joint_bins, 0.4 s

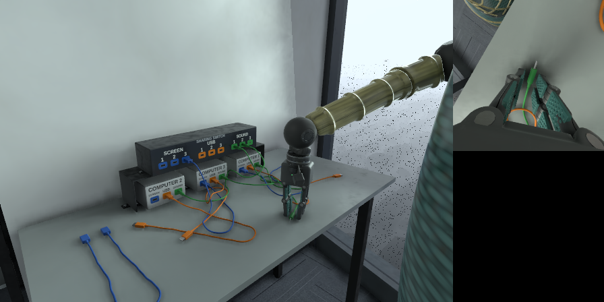R joints 104 51 59 125 -95 -68 -47, 586 -195 20, 1 1 -100, 87 49 1, 25. Torso joints 619. Camera 79 353 430, 81 -50 -30, -53 -85 -2

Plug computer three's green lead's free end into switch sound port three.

127 128 127 127 127 129 128 56 128
